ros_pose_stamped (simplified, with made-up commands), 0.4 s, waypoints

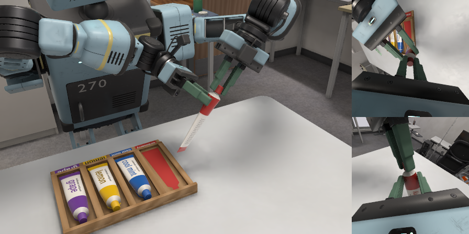R 514 149 178, 84 39 -38, 54 -69 48, 36. L 519 175 207, -1 -59 -81, 33 76 -56, 17. Base. Camera 1117 -204 553, -78 35 -51, 43 90 -5
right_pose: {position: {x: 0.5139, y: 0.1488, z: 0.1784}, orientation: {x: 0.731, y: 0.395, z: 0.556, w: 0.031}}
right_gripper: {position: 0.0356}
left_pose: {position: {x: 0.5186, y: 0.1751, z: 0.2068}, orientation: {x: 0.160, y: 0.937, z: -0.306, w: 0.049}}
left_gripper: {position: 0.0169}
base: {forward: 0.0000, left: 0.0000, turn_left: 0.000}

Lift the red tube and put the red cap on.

right_pose: {position: {x: 0.5131, y: 0.1482, z: 0.1808}, orientation: {x: 0.730, y: 0.394, z: 0.558, w: 0.031}}
right_gripper: {position: 0.0297}
left_pose: {position: {x: 0.5188, y: 0.1760, z: 0.2057}, orientation: {x: -0.142, y: 0.942, z: -0.301, w: -0.048}}
left_gripper: {position: 0.0319}
